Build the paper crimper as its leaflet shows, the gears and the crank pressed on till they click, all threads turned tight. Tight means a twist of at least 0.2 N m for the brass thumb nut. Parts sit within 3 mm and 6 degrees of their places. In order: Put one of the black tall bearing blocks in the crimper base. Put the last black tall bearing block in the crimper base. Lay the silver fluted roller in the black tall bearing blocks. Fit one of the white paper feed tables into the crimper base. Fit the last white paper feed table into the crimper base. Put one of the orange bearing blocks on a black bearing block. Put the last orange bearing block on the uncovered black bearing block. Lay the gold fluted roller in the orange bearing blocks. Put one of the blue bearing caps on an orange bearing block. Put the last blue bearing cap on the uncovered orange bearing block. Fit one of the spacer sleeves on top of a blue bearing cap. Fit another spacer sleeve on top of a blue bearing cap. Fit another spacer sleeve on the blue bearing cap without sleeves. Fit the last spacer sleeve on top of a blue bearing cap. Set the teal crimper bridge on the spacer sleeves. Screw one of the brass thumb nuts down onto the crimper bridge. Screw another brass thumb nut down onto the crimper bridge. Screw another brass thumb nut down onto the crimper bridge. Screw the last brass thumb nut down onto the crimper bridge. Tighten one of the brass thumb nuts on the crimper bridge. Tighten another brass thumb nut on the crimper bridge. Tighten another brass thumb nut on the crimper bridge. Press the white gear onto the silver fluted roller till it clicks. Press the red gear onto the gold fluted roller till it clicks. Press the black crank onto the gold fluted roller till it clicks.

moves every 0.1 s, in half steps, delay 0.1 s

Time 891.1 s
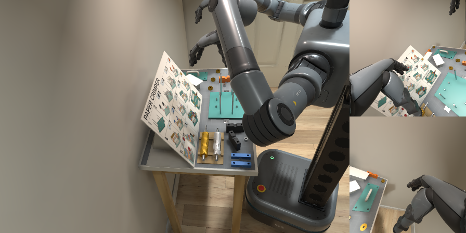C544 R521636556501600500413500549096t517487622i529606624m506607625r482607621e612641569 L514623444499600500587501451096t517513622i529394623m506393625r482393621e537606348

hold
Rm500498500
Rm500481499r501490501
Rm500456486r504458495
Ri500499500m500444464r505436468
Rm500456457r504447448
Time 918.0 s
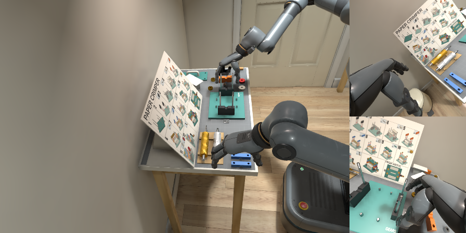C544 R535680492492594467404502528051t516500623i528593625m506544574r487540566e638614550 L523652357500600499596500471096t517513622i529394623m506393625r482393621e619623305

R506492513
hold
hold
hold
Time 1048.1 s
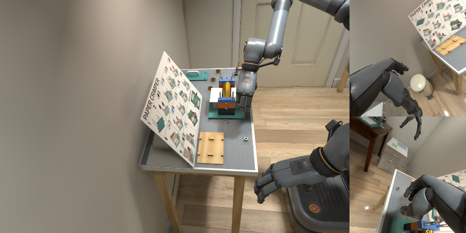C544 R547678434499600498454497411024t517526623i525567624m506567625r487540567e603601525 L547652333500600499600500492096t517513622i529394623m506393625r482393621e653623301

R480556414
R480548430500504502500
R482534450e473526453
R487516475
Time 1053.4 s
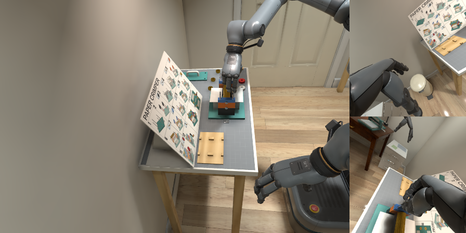C544 R535662452498600497460496408004t517536623i525559624m506556625r486542557e611601534 L547652333500600499600500492096t517513622i529394623m506393625r482393621e653623301

R502508500
hold
R500502500
hold
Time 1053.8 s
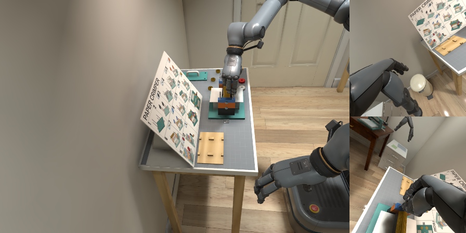C544 R535664452497600497460496409004t517536623i525559624m506556625r486542557e611601534 L547652332500600499600500492096t517513622i529394623m506393625r482393621e653623301

hold
R500516500498500502500
R500530500
R500534502
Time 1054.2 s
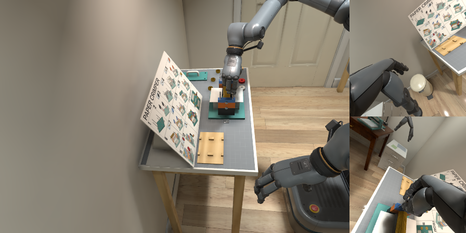C544 R535666452497600496460495409004t517536623i525559624m506556625r486542557e610603535 L547652332500600499600500492096t517513622i529394623m506393625r482393621e653623301

R500528502498500500500
R500520500
R500514500e498500498
hold
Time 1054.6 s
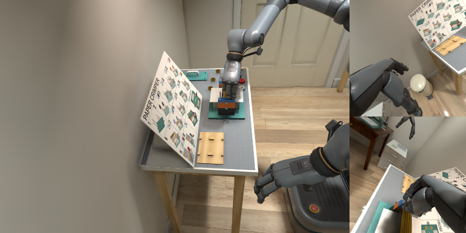C544 R535671453496600495460494409004t517536623i525559624m506556625r486542557e610605535 L547652333500600499600500492096t517513622i529394623m506393625r482393621e653623301

hold
hold
Rt500506498i500497499m500497498
Rt500499500i500499500m500499500
Ri500501500m500501500
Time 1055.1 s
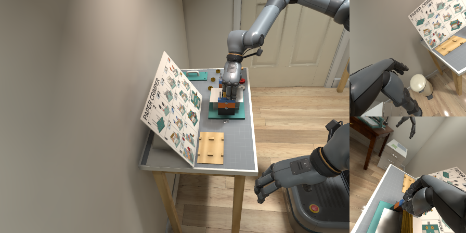C544 R535672453496600495460494409005t517536623i525559624m506556625r486542557e610604535 L547652333500600499600500492096t517513622i529394623m506393625r482393621e653623301

Rt500499500i500502500m500502500
Rt500498500i500503500m500503500
Rt500497500i500503500m500503500
Rt500492500i501508500m500510500r500499504
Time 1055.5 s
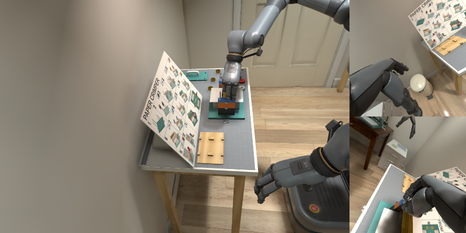C544 R535672453496600495460494409009t517534624i525561624m506558625r486542557e610604535 L547652333500600499600500492096t517513622i529394623m506393625r482393621e653623301

Rt500494500i501506500m500508500r500499505
Ri500504500r500499505
Rr500499505
R502486500r500499505
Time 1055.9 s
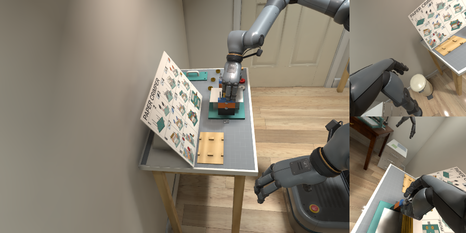C544 R535672453496600495460494409023t517527623i525567625m506567625r487541562e610604535 L547652333500600499600500492096t517513622i529394623m506393625r482393621e653623301

R502460500
R500438500
R500432500r500500501
R500450500
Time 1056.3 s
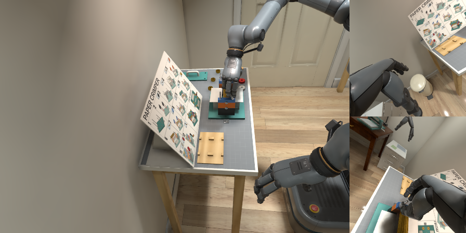C544 R535665452496600495460494409024t517527623i525567625m506567625r487540566e611602535 L547652333500600499600500492096t517513622i529394623m506393625r482393621e653623301

R500476500e504484498
Re502490498
hold
hold
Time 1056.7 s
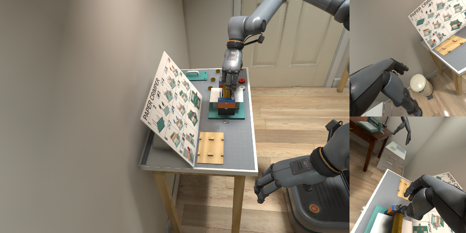C544 R535658452496600495460494409024t517527623i525567625m506567625r487540566e612599535 L547652333500600499600500492096t517513622i529394623m506393625r482393621e653623301

Rt500498501i500502501m500499499
Rt500490502i501511503m500492494
Rt499477502i502524502m500479477
Rt500467499i503532499m500478461
Rt501470496i503527496m500486460
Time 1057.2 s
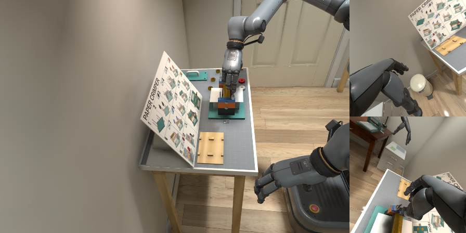C544 R535658452496600495460494409034t517518626i526578627m506558617r487540566e612599535 L547652333500600499600500492096t517513622i529394623m506393625r482393621e653623301

Rt501481496m500498475
Rm500500488
Rt500497499m500500495
hold
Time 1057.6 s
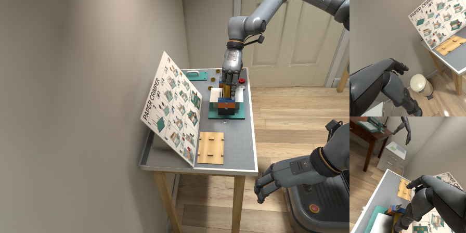C544 R535658452496600495460494409068t517489622i529601625m506544578r487540566e612599535 L547652333500600499600500492096t517513622i529394623m506393625r482393621e653623301

hold
B504500500
B515500500
B530500500
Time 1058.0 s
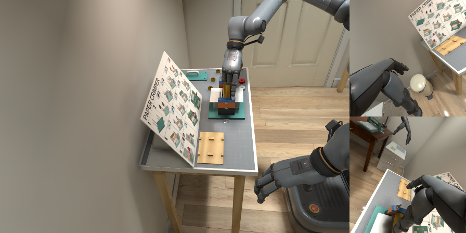C544 R535658452496600495460494409069t517487622i529601625m506544575r487540566e611599535 L547652333500600499600500492096t517513622i529394623m506393625r482393621e652623301

B544500500
B553500499
B557500499
B554500499
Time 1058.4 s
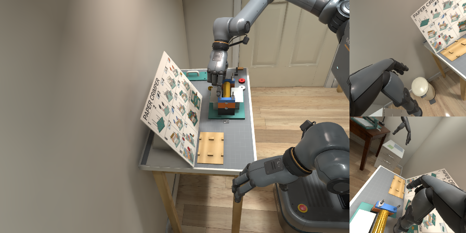C544 R518658454496600495460494409069t517487622i529601625m506544575r487540566e594599537 L530652334500600499600500492096t517513622i529394623m506393625r482393621e635623303

B547500500
B536500500
B521500500
hold
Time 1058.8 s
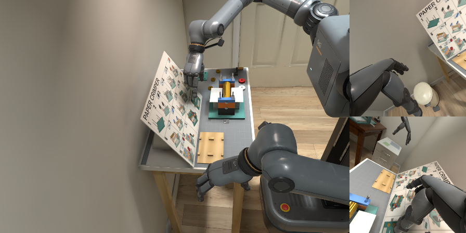C544 R495658457497600495460494409069t517487622i529601625m506544575r487540566e572599539 L507652337501600499600499491096t517513622i529394623m506393625r482393621e613623305

hold
hold
hold
hold
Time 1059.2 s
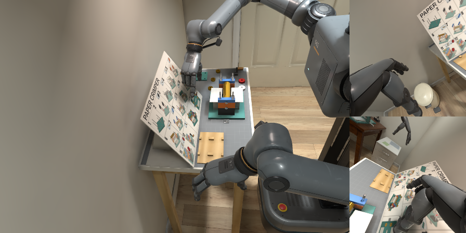C544 R497657456496600495460494409069t517487622i529601625m506544575r487540566e573599539 L508651337500600499600500491096t517513622i529394623m506393625r482393621e613623305

hold
hold
hold
hold
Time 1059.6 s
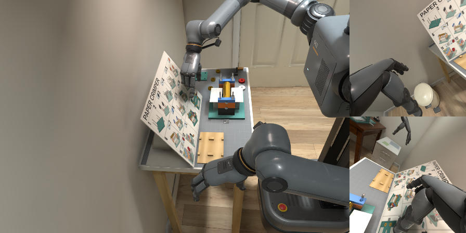C544 R496658457496600495460494409069t517487622i529601625m506544575r487540566e573599539 L508652337500600499600500491096t517513622i529394623m506393625r482393621e613623305

hold
hold
hold
hold
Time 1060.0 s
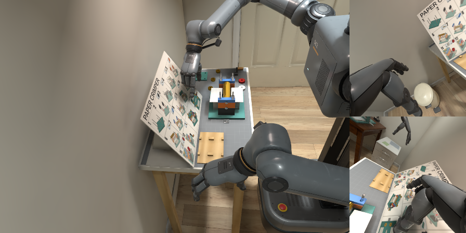C544 R496658457496600495460494409069t517487622i529601625m506544575r487540566e573599539 L508652337500600499600500491096t517513622i529394623m506393625r482393621e613623305

hold
hold
hold
hold
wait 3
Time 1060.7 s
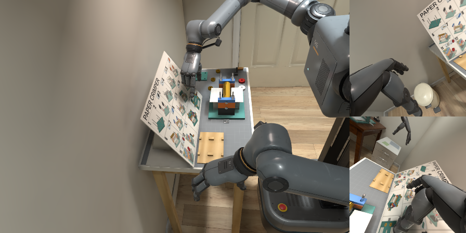C544 R496658457496600495460494409069t517487622i529602625m506544575r487540566e573599539 L508652337500600499600500491096t517513622i529394623m506393625r482393621e613623305

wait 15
R505498528t500512502i500497500
R511498559t500518502i499491500
R516498585500500502500t500517501i499490500
R517500599501502506500t500512500i500493499
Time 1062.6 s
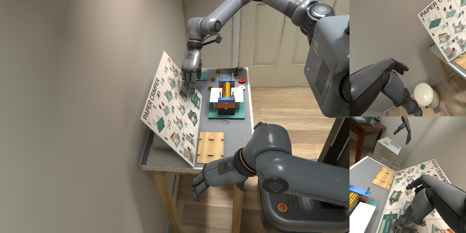C544 R497658465496600495460494409052t517500624i528595626m506544575r487540566e576600542 L508652336500600500600500491096t517513622i529394623m506393625r482393621e613623305

R516502603504504514500t500511500i500493499e569498543
R512504603504504520500t500514500i499490500e575494538
R507508602505504524500t500514500i499489500
R501514600507506525500i499489500
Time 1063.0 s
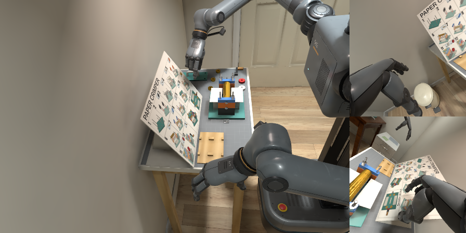C544 R500658487484599497458491410032t517515624i527584625m506544575r487540566e591600551 L508652337500600500600500491096t517513622i529394623m506393625r482393621e613623305

R491522600507506525500t500507500i499489500
R478530595507506525500t500501500i499491500
R461538583507506525500t500507498i499488498m500500499r500500499
R447548568507506523500t500499500i500497500m500500501r500500501
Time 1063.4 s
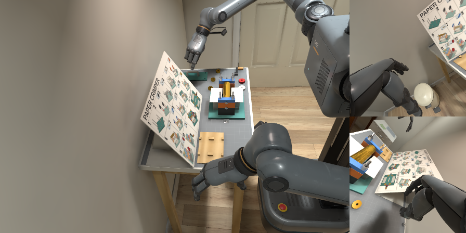C544 R496663508465594503456487411018t517523624i526571625m506544575r487540566e603602556 L508652337500600499600500491096t517513622i529394623m506393625r482393621e613623305

R433556550506506519500t500503499i500495499m500499500r500500501e461522494
R423558533506504515500t501518495i498482494m500500498r500500498
R417558517t500500501i500500501m500500499r500500499
R414560508t500506499i499495499
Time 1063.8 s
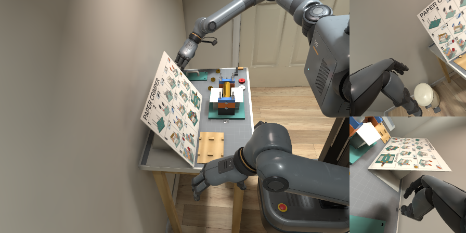C544 R479677519454588509455485412000t518534621i524557622m506544574r487540565e592610554 L508652337500600499600500491096t517513622i529394623m506393625r482393621e613623305

R414556502t499490503i501511503m500500501r500500501
R415552497m500500501r500500501e421554457
R431542496e435542459
R449530496t500498500
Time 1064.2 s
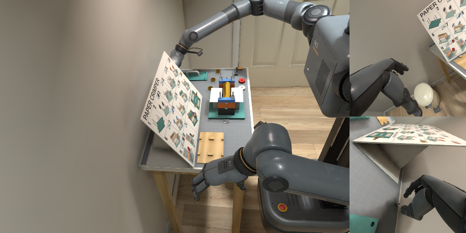C544 R462688519454588509455485412013t517525624i525567625m506544575r487540566e576621546 L508652337500600499600500491096t517513622i529394623m506393625r482393621e613623305

R473514497
hold
hold
hold
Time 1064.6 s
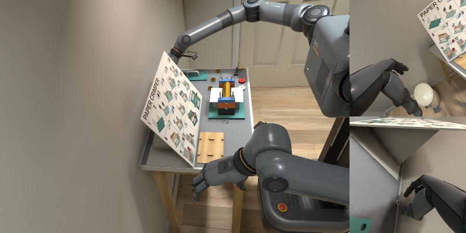C544 R458690519454588509455485412013t517525623i525567625m506544575r487540566e573624543 L508652337500600499600500491096t517513622i529394623m506393625r482393621e613623305

hold
hold
R500516498
R500532498
R500536498
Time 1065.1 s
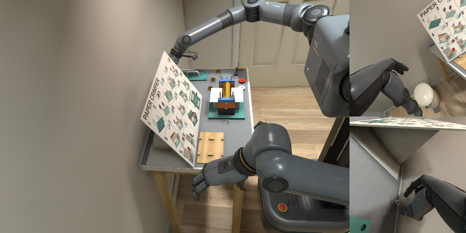C544 R458691519453588509455485412013t517525623i525567625m506544575r487540566e573624543 L508652337500600499600500491096t517513622i529394623m506393625r482393621e613623305

R498528500
R500516500
hold
hold
